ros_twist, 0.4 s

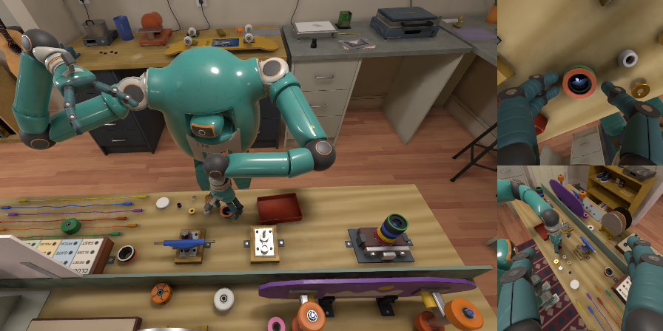R 278 -239 1214, 61 59 -53, 74 -67 10, 126, tips 0 -75 146, 12 74 147, -12 74 147. L 360 17 830, -1 1 -100, -66 -75 -1, 61, tips 0 39 145, 12 -39 146, -12 -39 146. Base. Camera 808 72 1543, -67 5 -74, 12 99 -4

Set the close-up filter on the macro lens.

right_twist: {linear: {x: 0.000, y: 0.000, z: 0.000}, angular: {x: 0.00, y: 0.00, z: 0.00}}
right_gripper: {position: 0.126}
right_thumb: {thumb_x: 0.000, thumb_y: 0.000, thumb_z: 0.000}
right_index: {index_x: 0.000, index_y: 0.000, index_z: 0.000}
right_middle: {middle_x: 0.000, middle_y: 0.000, middle_z: 0.000}
left_twist: {linear: {x: 0.001, y: 0.000, z: -0.020}, angular: {x: 0.00, y: 0.00, z: 0.02}}
left_gripper: {position: 0.046}
left_thumb: {thumb_x: 0.000, thumb_y: -0.014, thumb_z: 0.000}
left_index: {index_x: 0.000, index_y: 0.013, index_z: 0.000}
left_middle: {middle_x: 0.000, middle_y: 0.013, middle_z: 0.000}
cmd_vel: {linear: {x: 0.000, y: 0.000}, angular: {z: 0.000}}
